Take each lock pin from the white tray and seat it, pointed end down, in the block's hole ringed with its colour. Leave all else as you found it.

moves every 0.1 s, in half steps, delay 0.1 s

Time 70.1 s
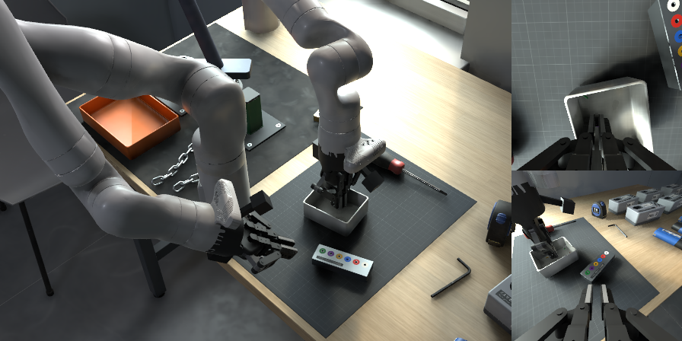C545 R496725427576562520522503403011e403605423 L522741466501600498425499434012e486638534

hold
hold
hold
hold
hold
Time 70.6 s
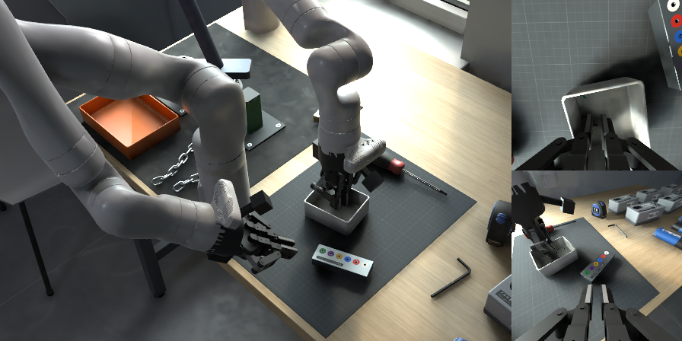C545 R496725427576562520522503403011e403605423 L522741466501600498425499434012e486638534

hold
L500500500500500500495
hold
hold
hold
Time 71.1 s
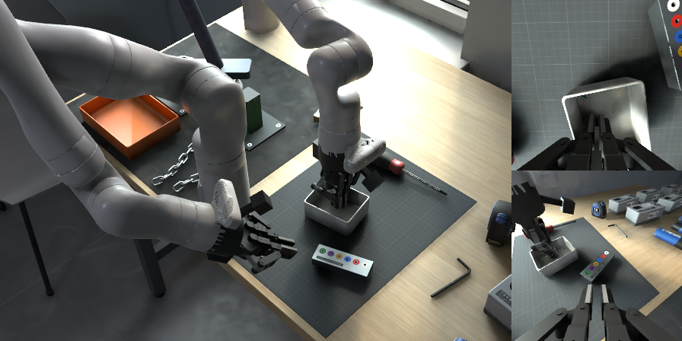C545 R496725427576562520522503403011e403605423 L522741466501600498425499434005e486638534

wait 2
L498494499
L497484497499500502500
L498452493
L499430489498500499500
L503444473494506498500
L505484460491514497500
